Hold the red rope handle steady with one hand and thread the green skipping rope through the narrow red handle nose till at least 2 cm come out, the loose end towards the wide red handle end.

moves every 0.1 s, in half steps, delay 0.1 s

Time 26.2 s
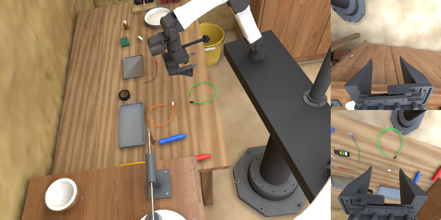C555 R496729461500600499527499404075 L555729279500600499528499404075

hold
R500502500 L496502508
R500504500500498500500 L493504522498502500496
R500508502500496500500 L484506545496502502500
R502512504500494502496 L474508569494502502497
R502516506498492502500 L465510592492504502500
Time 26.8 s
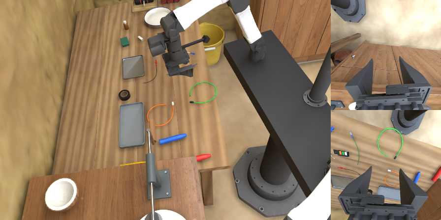C555 R496730462500600499529499404071 L552730286499600497526498403068

R500520508498490502497 L461512606490504503496
R500524506498486504500 L458514612490504505500
R502528508498484504497 L456516616490504505497
R503532510498482504500 L458516618490506503500
R503534510496482504497 L460514616488506503497
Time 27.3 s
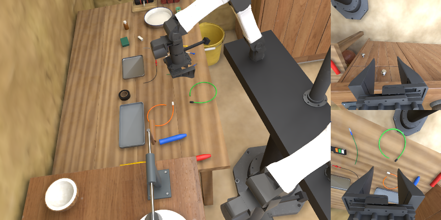C555 R497736464498600498539499408065 L543733312496599491522492403061

R503536510496482504500 L460514616488504503500
R503536510496482504497 L462516616490504505497
R503536512498480504500 L462518616490504503500
R503536512496480504497 L460520618490504503496
R503536510496480504500 L456520618490504503500
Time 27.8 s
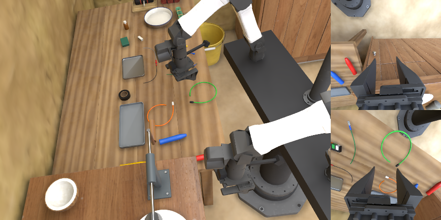C555 R498744466495600496552499415056 L533737339494598483518484403051

R503536510496482504497 L458522618490506503497
R503536510496482506500 L460520618490506503500
R503536510496480506496 L460518616490506503497
R502536508498480504500 L458520612490504503500
R502534508498482504497 L457524604488504503500
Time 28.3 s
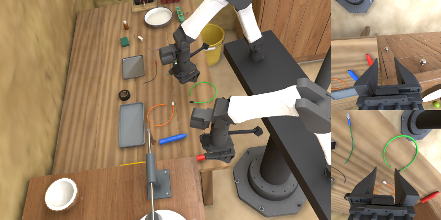C555 R498752469493599493563499423049 L524741364490597477514479403045

R503532510496484504500 L446534587488504503500
R503528510496486502500 L433546559490504503500
R502522508498488502500 L419554528492504502500
R502520506498490502500 L414556504492504502500
R502516504498492502500 L423548490492504500500
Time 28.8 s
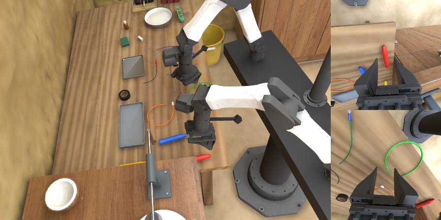C555 R499759471491599491572500431046 L506751379486595470511472405045

R500512502 L445536487494504500500
R500508502500496500500 L470522492
L486512495
hold
hold
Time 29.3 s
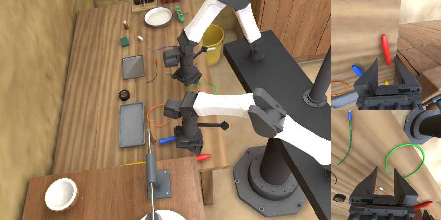C555 R499760471490599490574500433046 L499756378486594469510470405045

R500504498498498500489 L500502496498500500497
R500512498 L502510492498504498500
R500522498500494500484 L505520486498506498497
R498532498500492500500 L505532482500508498500
R496540498500490500500 L501538480500508498496
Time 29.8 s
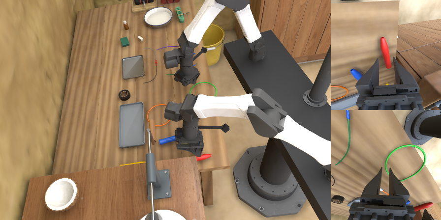C555 R499764471491599490576500435019 L500760376486594468507469405039

R498540498 L495538486500506498500
R502534498 L494534494500504498500
R502524496 L496530498
R502516496498498498497 L498524498
R502512496498498498481 L498514500502502500465
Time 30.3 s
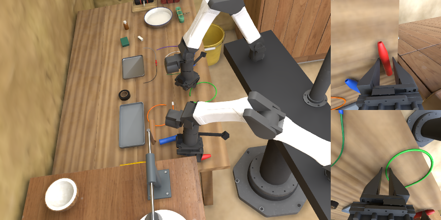C555 R498769471491599490577501437017 L499767374486594468504469405035

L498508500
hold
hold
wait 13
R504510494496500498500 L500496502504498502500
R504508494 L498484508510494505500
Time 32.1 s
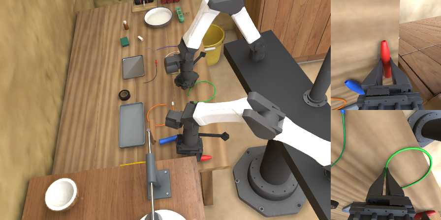C555 R498769471491599491578501437004 L499767374486594469503469405021

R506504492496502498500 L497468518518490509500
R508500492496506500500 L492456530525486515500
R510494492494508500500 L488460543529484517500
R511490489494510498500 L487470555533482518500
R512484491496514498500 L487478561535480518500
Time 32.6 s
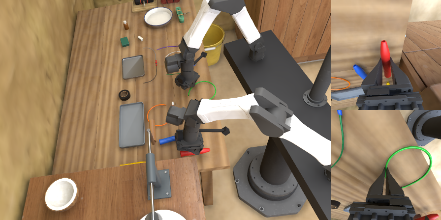C555 R499768470490599489575500434004 L498760382478597486515489402022

R512480491496516498500 L485482565535480520500
R512480491496516500500 L485484567535480520500
R514482493496518500500 L485486569535480520500
R516486493498518500500 L487490565535480520500
R516488491498520500500 L489496563535480520500
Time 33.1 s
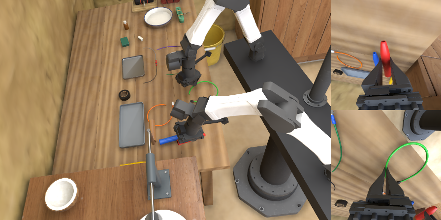C555 R502764469488599489566499424004 L495757396464593508531519407021

R516490491498520500500 L489500561535480520500
R516490493498520500500 L487502561535480520500
R516492493498520500500 L485502559535482520500
R516494491498520502500 L485500559535482520500
R516496491498520502500 L487500561535482520500
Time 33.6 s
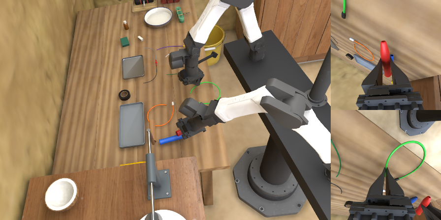C555 R505763467487598489554498416003 L492758408449583523538546420021

R514494493498520502500 L487502561535480520500
R514494493498520502500 L487500561535480520500
R514494493498522502500 L485502559535480520500
R512494491498520502500 L489506557535482518500
R510494493498518502500 L489508555535482518500
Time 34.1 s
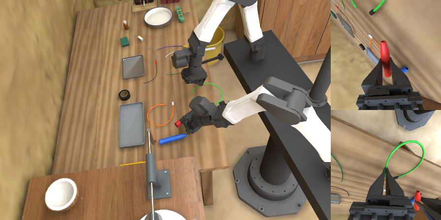C555 R509761465484598489539496408003 L489759423431564536540574445021

R510496493498516502500 L491506555535480518500
R510496495498516500500 L489504553535480520500
R508496496498512500500 L489502551533482518500
R506496496500510502500 L490502545531484518500
R504498498500506502500 L494502534525486513500
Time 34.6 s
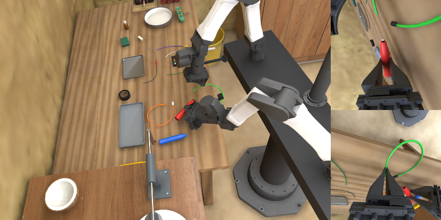C555 R511760464482598490529495404003 L487760435418543539534590472021

L495500524516490509500
R500500500500502500500 L497496514
L498496508504498504500
hold
hold
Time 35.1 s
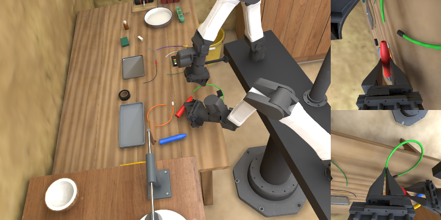C555 R511760464482598490528495404003 L487761438415537538532593479021

hold
hold
hold
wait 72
R500498494500502500500
R497496486
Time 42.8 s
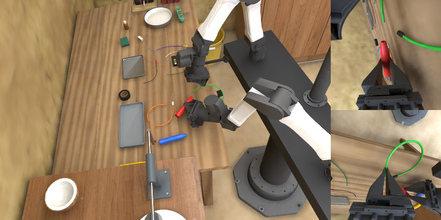C555 R511760464482598490528495404003 L487761438415537538531593479021

R497492476
R496488468
R496490470
R497494478
hold
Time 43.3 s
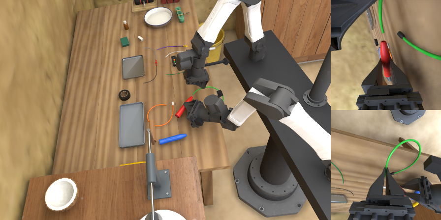C555 R511759458482598490527495404003 L487761438415537538531593479021

R500498496
hold
hold
hold
hold
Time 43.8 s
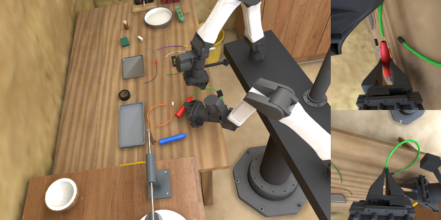C555 R511758457482598490527495404003 L487761438415537538531593479021

hold
hold
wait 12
R498500500496494502500
R494502500492486504500
R492502496488480507500
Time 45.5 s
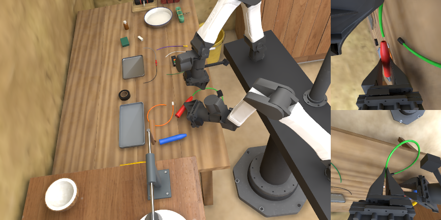C555 R510758457481597487531493405003 L487761438415537538531593479021

R492502496488482509500
R494500496492488506500
hold
hold
hold
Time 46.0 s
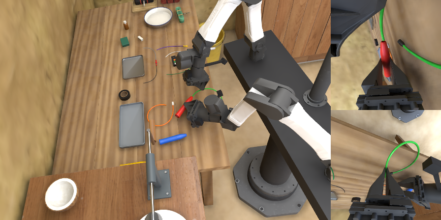C555 R509759457479596481539490408003 L487761438415537538531593479021

hold
hold
hold
hold
hold
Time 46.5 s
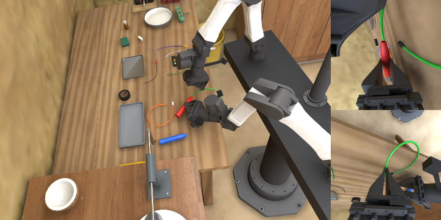C555 R509759457479596481539490408003 L487761438415537538531593479021

hold
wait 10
R496500496498498500500
R493500490
R487500485498492500500
R483500481496486502500
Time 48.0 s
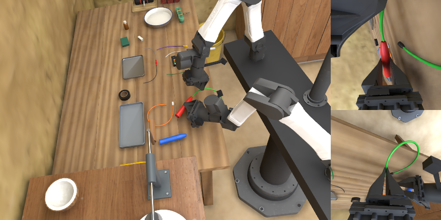C555 R509759456480596481539490409003 L487761438415537538531593479021

R481502477494480502500
R479502475494478502500
R477504473494478504500
R477504475494480504500
R481502477494482504500
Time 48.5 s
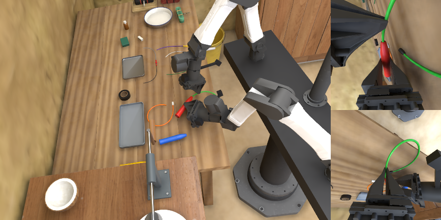C555 R504759451481595474553488416003 L487761438415537538531593479021

R485502479494484502523
R489500483494490502500
hold
hold
hold
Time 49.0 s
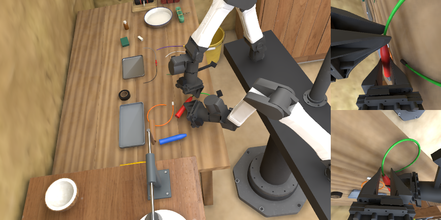C555 R501760448481594471559487421026 L486761438415537537531593479021

hold
hold
hold
R506510506496504508510
R515520517495508516500
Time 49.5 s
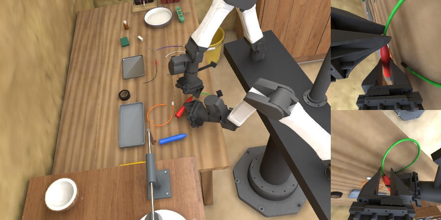C555 R501760448481594471559487421026 L486761438415537537531593479021

R525528523495514524500
R529528523495518528500
R531522520495520526500
R527514513495516522500
R516508505497510514500
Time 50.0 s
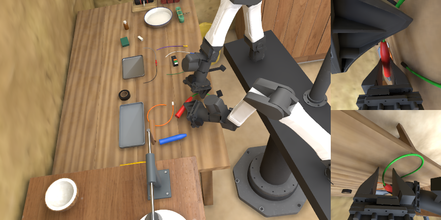C555 R508766453461587471551494414036 L486761438415537537531593479021

R506502502498506508500
hold
hold
R500500500500500500464
hold
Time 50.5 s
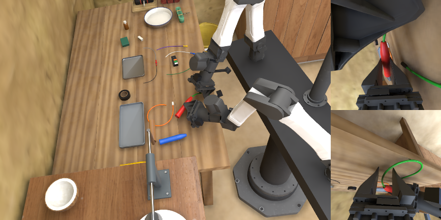C555 R509766454456585471549496413032 L486761438415537537531593479021

hold
hold
R498498500
R492496498502492496500
R484492497506484492500
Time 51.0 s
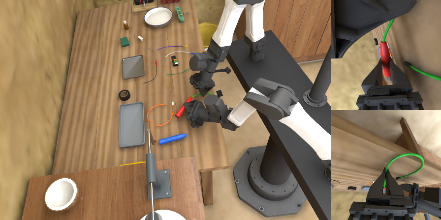C555 R509766454456585471549496413003 L486761438415537537531593479021

R476488495509474488500
R472486493509470486500
R469488488509468484500
R471492481509470484500
R475494479509474486500
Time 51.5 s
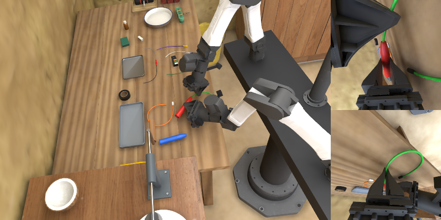C555 R503764452472591470565496425003 L486761438415537537531593479021

R481496483507480490523
R487498489504486494500
hold
R500500496
hold
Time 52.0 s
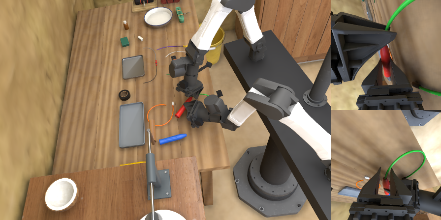C555 R499763449481594471573495432026 L486761438415537537531593479021

hold
hold
hold
R510500503494508502512
R522502507490516505500
R535500510484526507500
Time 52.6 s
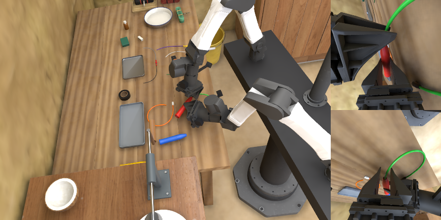C555 R500763450480594471573494431035 L486761438415537538531593479021

R537500510482532509500
R536504508481534511500
R534508506481534511500
R528508505483530511500
R522506503486524509500
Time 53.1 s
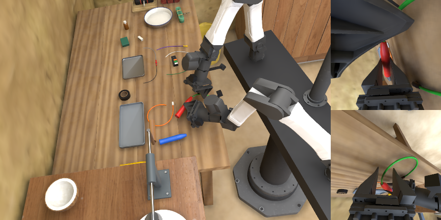C555 R509764452465587465553488416038 L486761438415537537531593479021

R512504503492516506500
R504500502
hold
hold
R498500500500502500462
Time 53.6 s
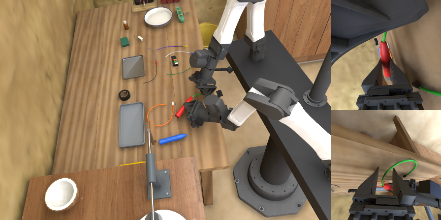C555 R512765452459584465546486412038 L486761438415537537531593479021

hold
hold
hold
R498498500500498500500
R492498500502492496500
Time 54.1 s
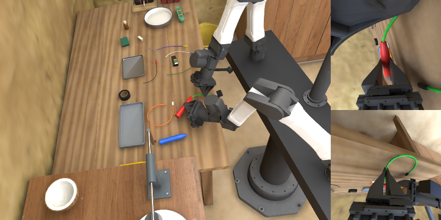C555 R511765453459584465545485412003 L486761438415537537531593479021

R486494501506486492500
R478492501509478488500
R474488501511472485500
R472488499511468483500
R472488495509468484500
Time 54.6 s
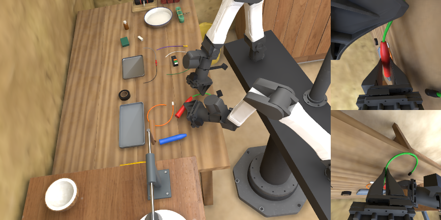C555 R508763453472590466557487419003 L486761438415537537531593479021

R471490487509470484500
R471490481509472484500
R473490479507476486500
R479492481505478488523
R485494485
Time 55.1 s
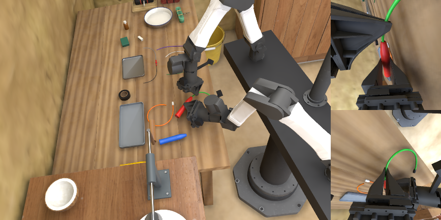C555 R502761451490594469570485430003 L486761438415537538531593480021

hold
hold
hold
hold
R508504500494506504511
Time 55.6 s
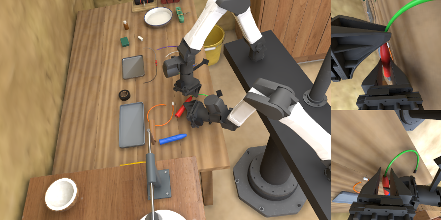C555 R500760449494595470573484434026 L486760438415537537531593480021

R518506501488514509508
R526508503483524513500
R528510505479530515503
R528510503477532517500
R526510501475532517500
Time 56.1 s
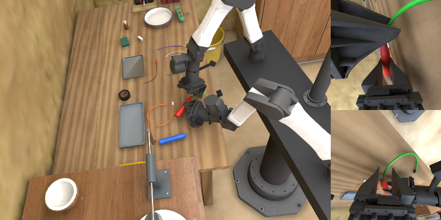C555 R505763451481591462564482425037 L486760438415537537531593480021

R524508497475532519500
R522506495477532517500
R520504495479530517500
R514502497483524515500
R508500498488514509500
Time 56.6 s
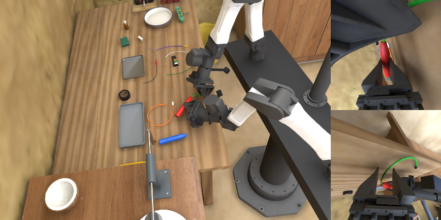C555 R510764450458579454547475415037 L486760438415537537531593480021

hold
R500498500498502502500
hold
hold
R498498498500502500463
